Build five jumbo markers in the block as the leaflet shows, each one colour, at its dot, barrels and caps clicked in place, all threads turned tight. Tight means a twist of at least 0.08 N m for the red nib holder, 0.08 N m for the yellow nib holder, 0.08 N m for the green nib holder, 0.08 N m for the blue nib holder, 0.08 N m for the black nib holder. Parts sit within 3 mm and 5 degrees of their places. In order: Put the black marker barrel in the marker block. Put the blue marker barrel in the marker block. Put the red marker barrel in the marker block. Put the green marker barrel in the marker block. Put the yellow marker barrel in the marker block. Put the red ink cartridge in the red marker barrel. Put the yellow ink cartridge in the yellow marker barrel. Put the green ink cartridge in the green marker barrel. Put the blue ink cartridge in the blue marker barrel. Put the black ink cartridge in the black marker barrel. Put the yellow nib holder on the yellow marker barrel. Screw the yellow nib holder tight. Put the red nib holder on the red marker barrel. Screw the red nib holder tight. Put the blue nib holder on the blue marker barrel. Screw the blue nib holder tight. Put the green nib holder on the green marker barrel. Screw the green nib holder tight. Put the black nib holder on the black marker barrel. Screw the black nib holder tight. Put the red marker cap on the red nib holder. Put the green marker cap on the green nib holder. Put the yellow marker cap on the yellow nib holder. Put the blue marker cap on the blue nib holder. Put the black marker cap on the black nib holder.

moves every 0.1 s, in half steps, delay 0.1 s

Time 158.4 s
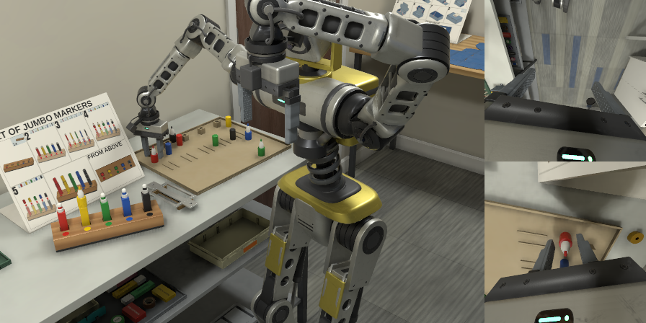C528 R418727693500600500408500539043e468620692 L506607480500600500560500420110e573578488

hold
R500500500
R500500498500500500460
R500500498500500500460
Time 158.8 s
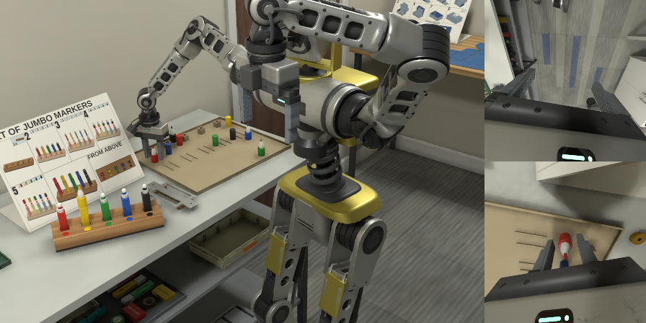C528 R418728693500600500408500539043e467621692 L506607480500600500560500420110e573578488

R500500500500500500461
hold
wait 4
R500472498500498500500e518490508
R499444494500494500500
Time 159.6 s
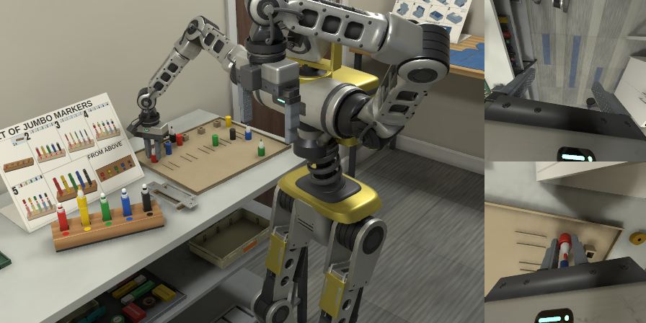C528 R418728693500600500408500539024e467621692 L506607480500600500560500420110e573578488

R491422480500484500500
R484414461500470500500
R473418441500458500500
R468432425500450498500
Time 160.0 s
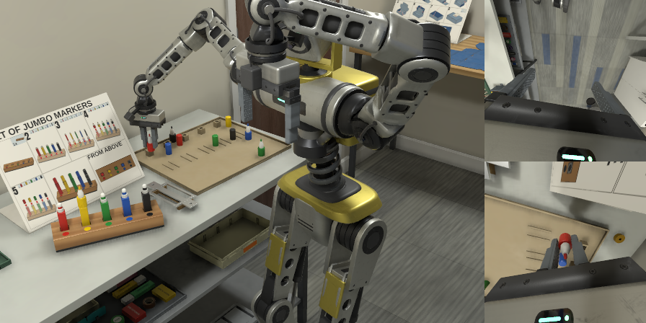C528 R416713689499600501404499527024e473615693 L506607480500600500560500420110e573578488

R463446414500448498500
R460456409498448500500
R459464405498448500500
R458470403500446500500
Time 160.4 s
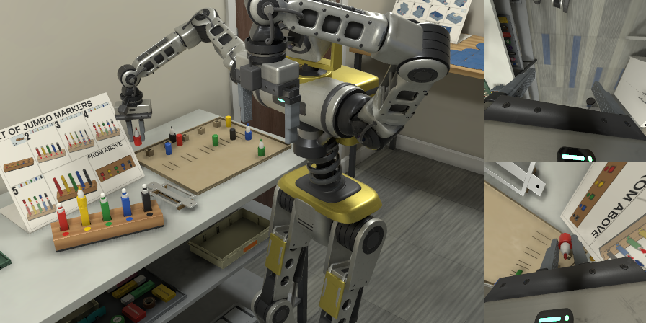C528 R408701671500600500400500490024e471616692 L506607480500600500560500420110e573578488

R458474401500446500500
R458478401500448500500
R458480401500450500500
R456484402500448500500
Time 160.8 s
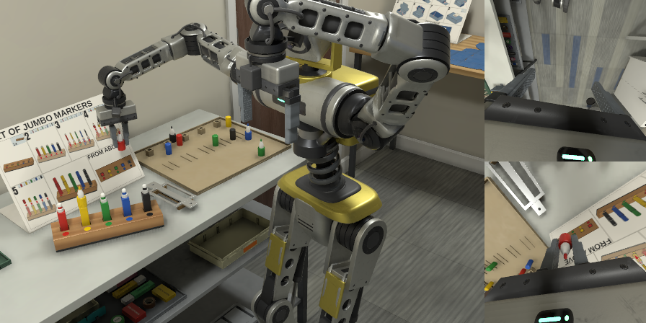C528 R399695650500600500412500452024e460626688 L506607480500600500560500420110e573578488

R455486400500448500500
R457488399500448500500
R457490399500448502500
R457492399500448502500e444534411
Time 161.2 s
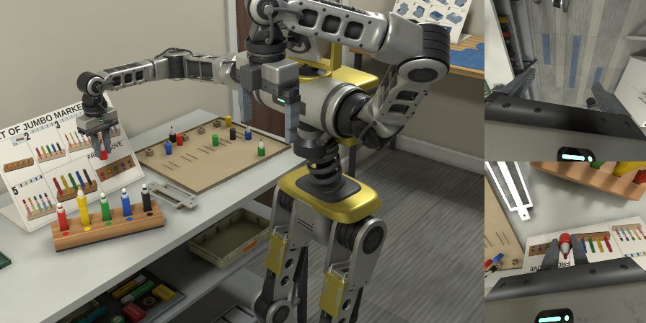C528 R390691629500600500437500423024e445642675 L506607480500600500560500420110e573578488

R457494399500448500500
R455494400498448500500
R455500400499448502500
R457504399500448502500
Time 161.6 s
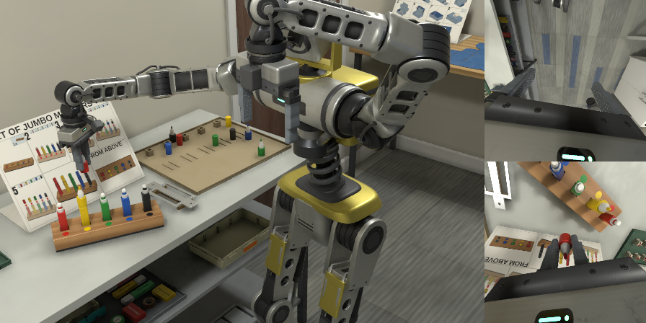C528 R381690607501600500471500404024e434648654 L506607480500600500560500420110e573578488

R458508403500454502500
R460514411500462502500
R471524437499476502500
R483530463499490502500
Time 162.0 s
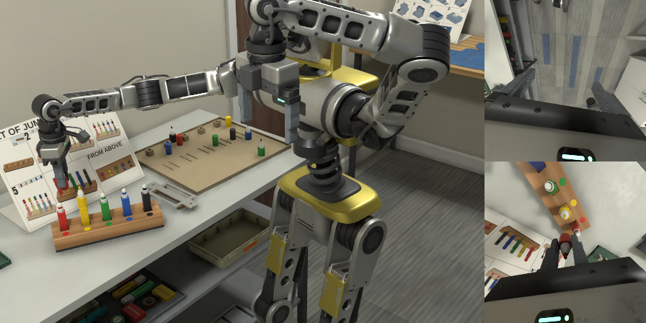C528 R372691587500600500505500400024e429646630 L506607479500600500560500420110e573578488

R491522488
R497510497500500500500
hold
R500500500
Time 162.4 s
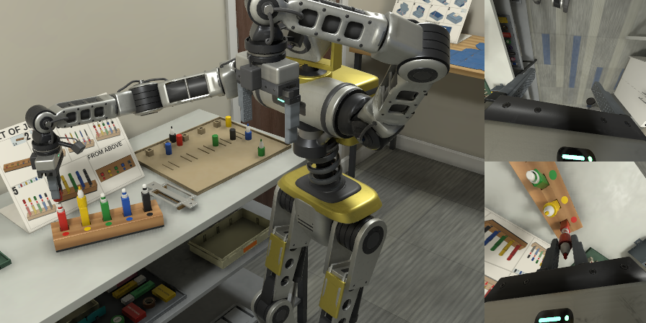C528 R370695582500600500510500400024e429646623 L506607480500600500560500420110e573578488

hold
R500506500
R502514500
R502522500
R500524500
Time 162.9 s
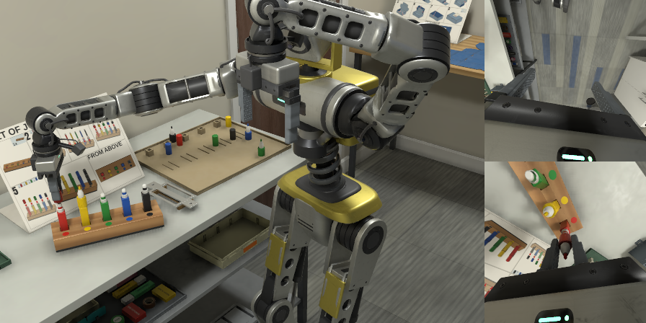C528 R370697582500600500509500400024e429647623 L506607480500600500560500420110e573578488

R500524500
R500522500
R500516500
R500510500500506500500
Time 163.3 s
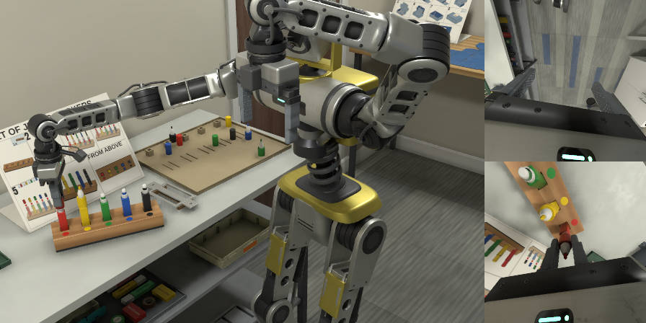C528 R370702582500600500509500400024e429649623 L506607480500600500560500420110e573578488

R500506500500542500500
R500506500500582498500
R500506500500602498500
R500506500500606500500
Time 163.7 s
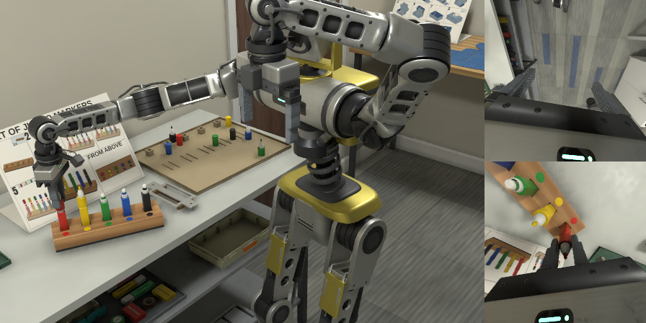C528 R370703582500600500480500402024e429649623 L506607480500600500560500420110e573578488

R502506500500608500500
R500506500500608500500
R500506500500608500500
R500506500500606498500e504512493
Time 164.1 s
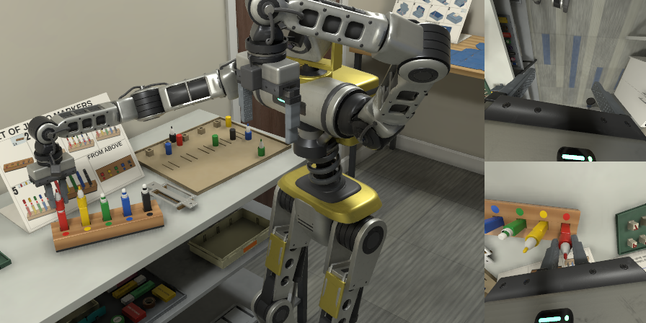C528 R370703582499600500417500445024e430650622 L506607480500600500560500420110e573578488

R500506500500606498500
R500506500500608500500
R502506500500608500500
R502506500500606500500
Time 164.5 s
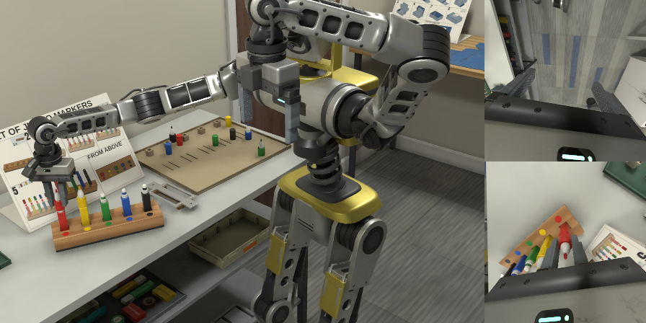C528 R370703582500600500402500519024e430651621 L506607480500600500560500420110e573578488

R500506500500606498500
R500506500500606498500
R502506501500608498500
R502506500500608500500
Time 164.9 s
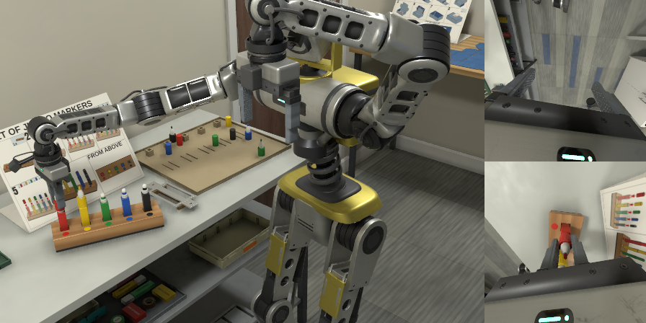C528 R369703582500600501443499582024e430652620 L506607480500600500560500420110e573578488

R502506500500606500500
R502506500500606498500
R502506500498608499500e505514495
R502506500498608499500
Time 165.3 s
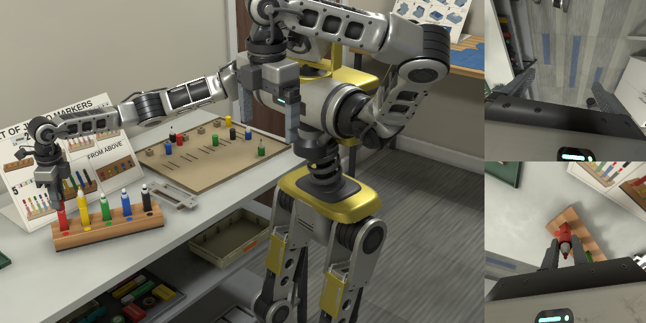C528 R369703582500600501518499598024e431653620 L506607480500600500560500420110e573578488

R502506500500606498500
R502506500500606498500
R502506500500608500500
R502506500500608500500
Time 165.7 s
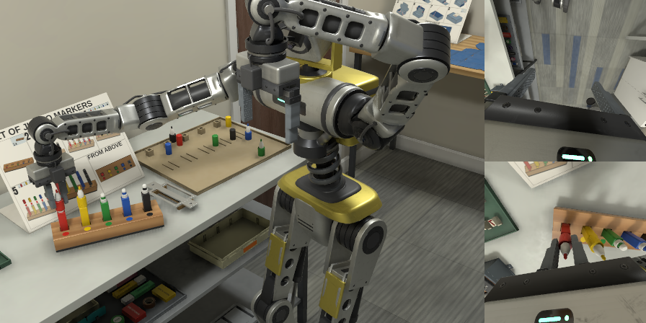C528 R370703582500600500582500557024e431655619 L506607480500600500560500420110e573578488

R502506500500606498500
R502506500498606499500
R502506500500606500500
R502506500500600500515
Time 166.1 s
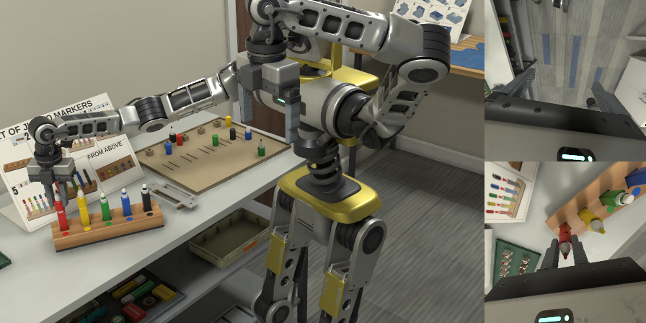C528 R370703582500600500599500483024e432656618 L506607480500600500560500420110e573578488

R502506500500564498500e504510491
R500506500
R500502500500504500500
R500498500500494500500
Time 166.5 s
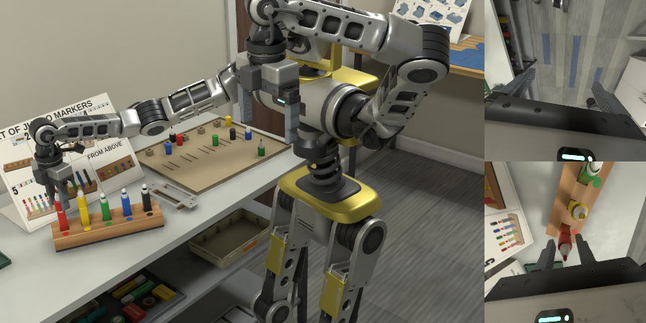C528 R370704582500600500580500440039e432658617 L506607479500600500560500420110e573578488

R500500500500456500500
R498498499500414500500
R500500498500392500500
R500500500500388500500
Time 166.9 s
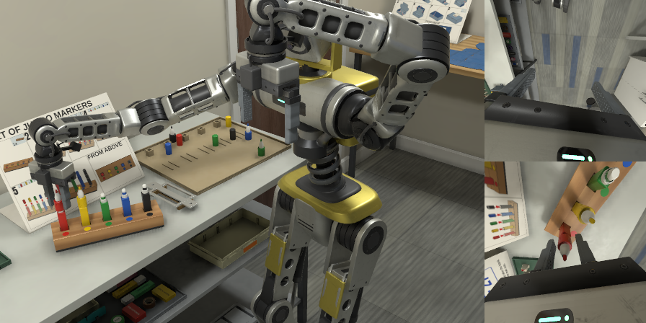C528 R370704582500600500595500468039e432657617 L506607480500600500560500420110e573578488

R500500502500388500500
R500500500500388500500
R500500500500388500500
R500500500500390500500
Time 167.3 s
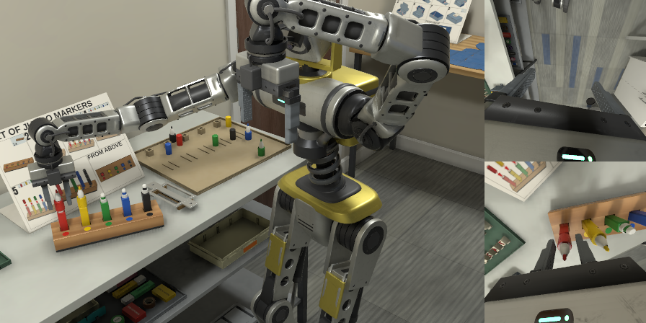C528 R370704582500600500588500548039e431655619 L506607480500600500560500420110e573578488

R498500500500390500500
R498500500500388500500
R500500500500388500500
R502500500500388500500e501502504
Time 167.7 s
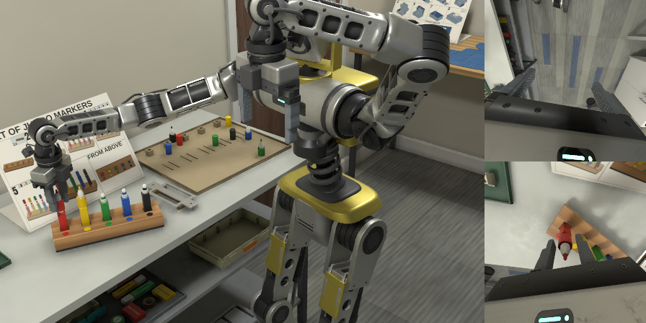C528 R370704582500600501525499597039e431654620 L506607480500600500560500420110e573578488

R500500500500388500500
R500500500500388500500
R498500500500390500500
R500500500500390500500
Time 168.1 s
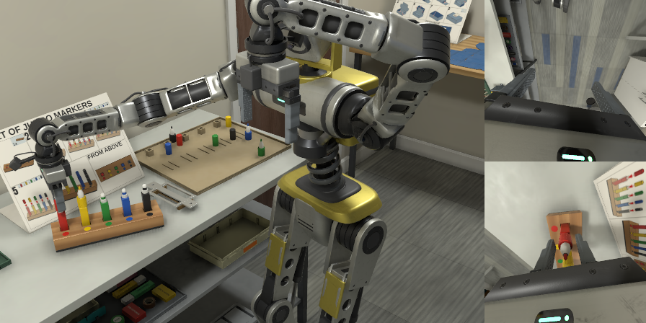C528 R370704582499600501446499584039e431653621 L506607480500600500560500420110e573578488

R500500500500388500500
R500498500500388500500
R500500498500388500500
R500500500500390500500
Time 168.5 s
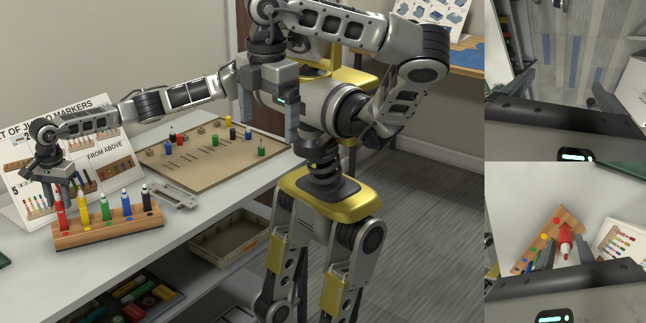C528 R370704582499600500402499517039e430652622 L506607480500600500560500420110e573578488

R500500502500390500500
R500500500500388500500
R500500498500388500500
R500500500500388500500e497500497
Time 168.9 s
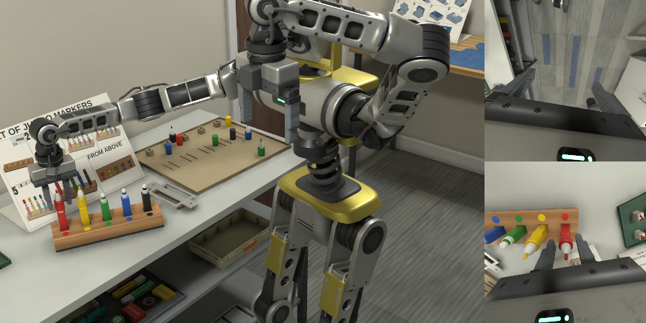C528 R370704582499600500420499440039e430650623 L506607480500600500560500420110e573578488

R500500500502388500500
R502502500502388500500
R500498500500390500500
R500500500500398500500
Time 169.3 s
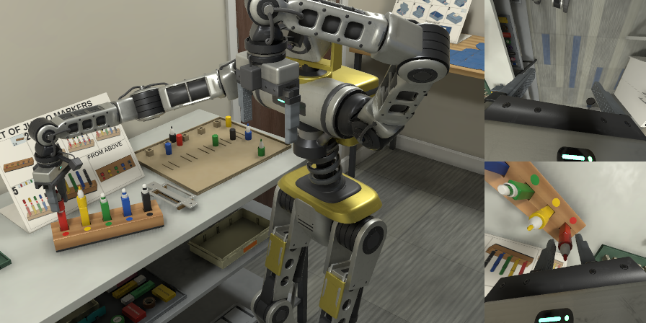C528 R370704582500600500490500400039e429650623 L506607480500600500560500420110e573578488

R500500500500434500500
R500500500500474500500
hold
R500500500500500500480
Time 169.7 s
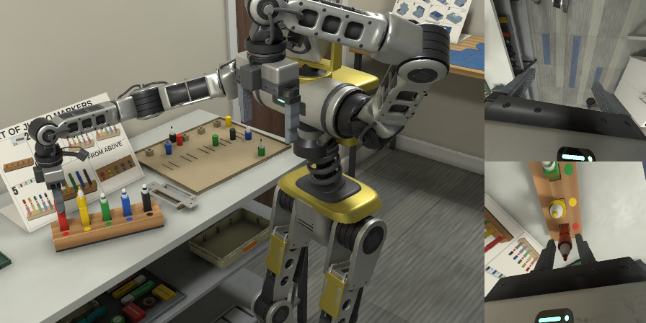C528 R370704582500600500539500408039e429649623 L506607480500600500560500420110e573578488

hold
hold
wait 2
R500500500500502500494
hold
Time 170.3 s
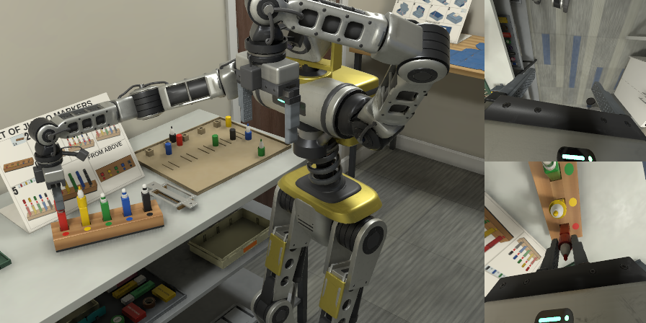C528 R370704582500600500539500408024e429649623 L506607480500600500560500420110e573578488

R500500500500500500500
hold
R500500500500508500500
R500500500500546500500
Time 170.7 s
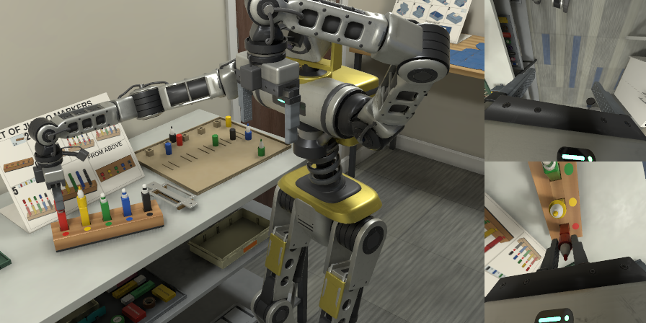C528 R370704582500600499538500408024e429649623 L506607480500600500560500420110e573578488

R500500500500586500500
R500500500500606500500
R500500500500610500500
R500500500500612498500
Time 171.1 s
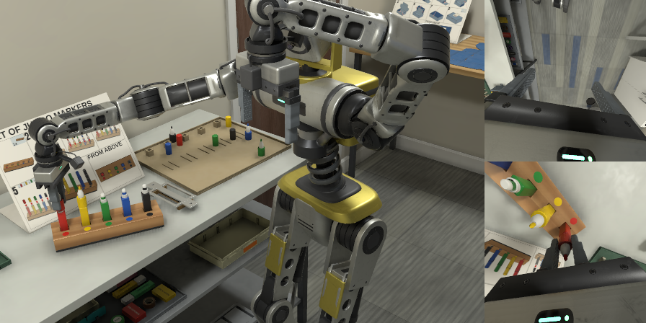C528 R370704582499600500477499403024e429649623 L506607480500600500560500420110e573578488

R500500500500612498500e504510493
R502500500500612500500
R502500500500612500500
R500500502500612498500
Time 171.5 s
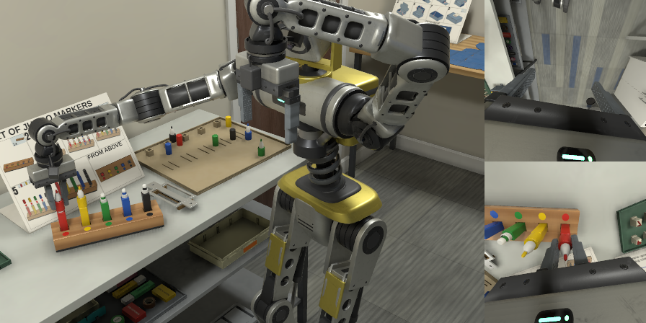C528 R370704582499600500413499451024e430651622 L506607480500600500560500420110e573578488

R500500500500612498500
R502502500500612500500
R502502500500610500500
R502502500500610498500
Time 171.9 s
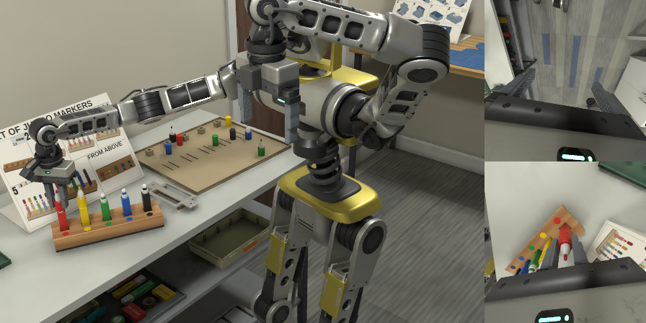C528 R370704582499600500405499530024e430652622 L506607480500600500560500420110e573578488

R502502500500612498500
R502502500500612498500
R502502500500612498500
R502502500500612498500e504512489
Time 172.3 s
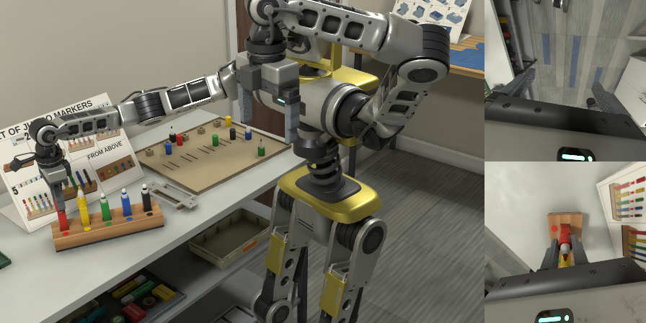C528 R370704582499600500457500590024e430653621 L506607480500600500560500420110e573578488

R502502500500612498500
R502502500500612498500
R500502500500610500500
R500502500500610500500
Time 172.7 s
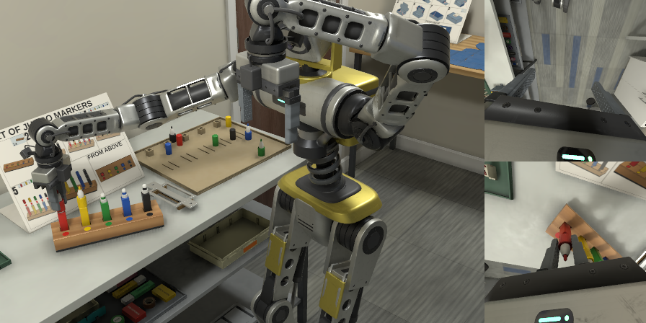C528 R370704582500600500538500593024e431654620 L506607480500600500560500420110e573578488

R500502500500612500500
R500502500500612498500
R500502500500612498500
R502502500500612500500
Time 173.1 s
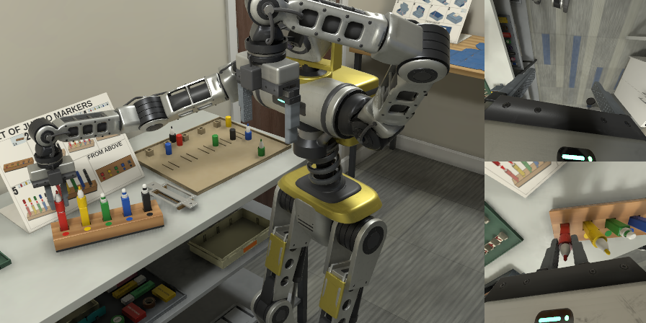C528 R370704582500600500593500536024e431655619 L506607480500600500560500420110e573578488

R502502500500612500500
R500502500500612498500
R500502500500604498515e505508486
R502502500500566498500
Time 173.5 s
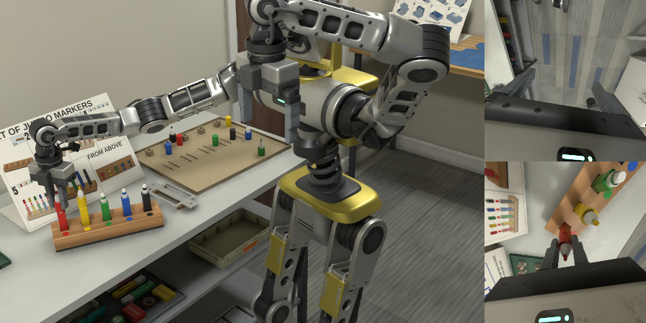C528 R370704582500600500590500456024e432657618 L506607480500600500560500420110e573578488

hold
hold
R500498500500492500500
R500498500500454500500
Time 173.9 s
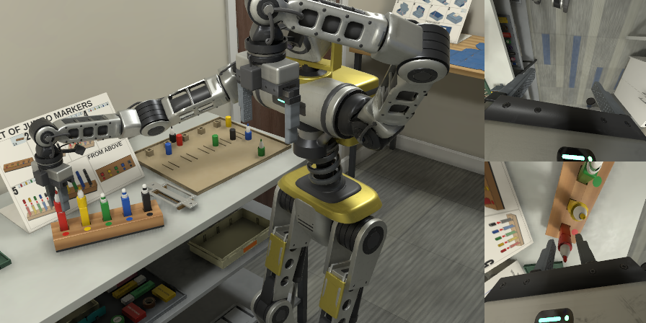C528 R370705582500600500580500440039e432658617 L506607480500600500560500420110e573578488

R498498500500412500500
R498500500500392500500
R500500500500390500500
R500500500500390500500
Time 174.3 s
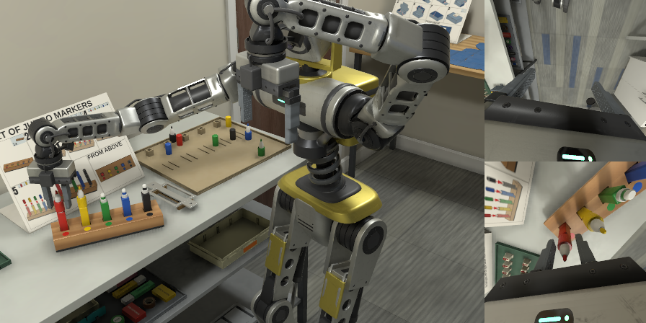C528 R370705582501600500600499498039e432656618 L506607480500600500560500420110e573578488

R500500500498388500500
R500500500498388500500
R500500500500388502500
R500500500500388502500
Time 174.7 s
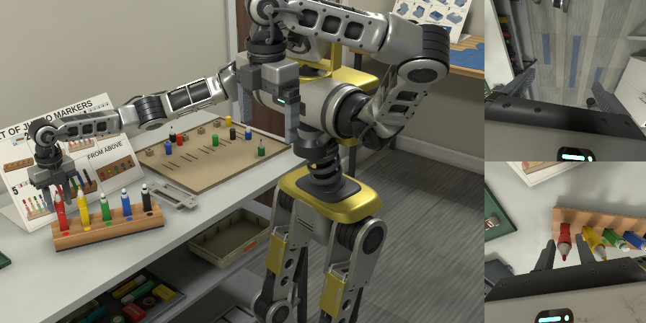C528 R370705582500600500569500572039e431655619 L506607480500600500560500420110e573578488

R500500500500388500500
R500500500500390500500
R500500500500390500500e500500500
R500500500500388500500
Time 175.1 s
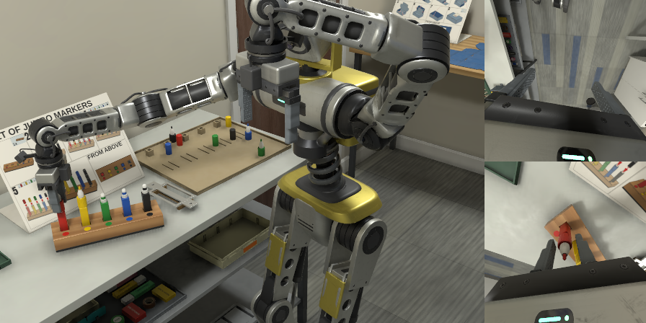C528 R370705582500600500494500600039e431653621 L506607480500600500560500420110e573578488

R500500500500388500500
R498500500500388500500
R500500500500390500500
R500500500500390500500
